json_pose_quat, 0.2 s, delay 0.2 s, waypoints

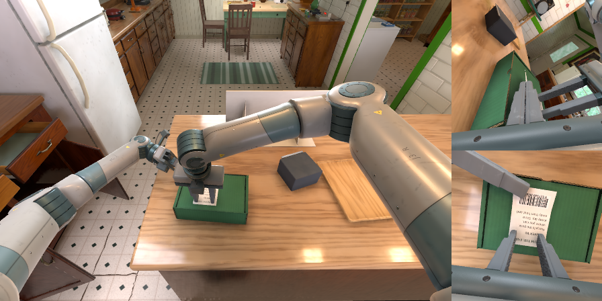R 497 99 87, 14 0 -99, -2 -100 0, 42. L 588 121 92, -33 -93 -15, -44 1 90, 0. Base. Camera 138 7 660, 71 5 -70, 7 -100 0
{"right": {"position": [0.497, 0.099, 0.087], "rotation": [0.000, -0.997, 0.009, -0.072], "gripper": 0.042}, "left": {"position": [0.588, 0.121, 0.092], "rotation": [0.650, 0.704, -0.285, 0.031], "gripper": 0.000}, "base": [0.000, 0.000, 0.000]}

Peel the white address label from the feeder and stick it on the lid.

{"right": {"position": [0.497, 0.099, 0.081], "rotation": [0.001, -0.998, 0.005, -0.068]}, "left": {"position": [0.589, 0.121, 0.089], "rotation": [0.653, 0.703, -0.280, 0.033]}}
